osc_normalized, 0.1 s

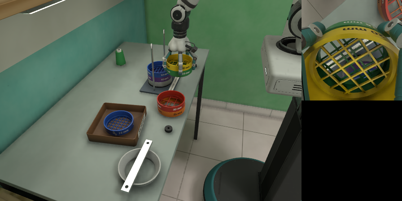R 514 -61 148, 0 0 -100, 100 -2 0, 121, tips 0 -71 147, 66 -22 147, 41 54 147, -40 54 147, -65 -22 147. Camera 317 868 671, 29 -74 -61, -95 -32 -6

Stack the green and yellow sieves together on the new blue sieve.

[0.064, -0.058, 0.001, 0.000, 0.000, 0.000, -0.35, 0.000, 0.000, 0.000, 0.000, 0.000, 0.000, 0.000, 0.000, 0.000, 0.000, 0.000, 0.000, 0.000, 0.000, 0.000]
